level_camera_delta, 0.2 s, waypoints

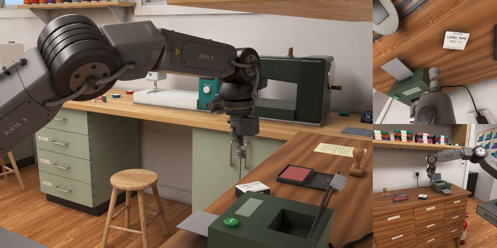R 119 272 798, 7 100 -5, 72 -1 70, 40. Base. Camera 393, 0 24 97, 100 0 0

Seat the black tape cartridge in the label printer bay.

R535555563506504507500 B500500500
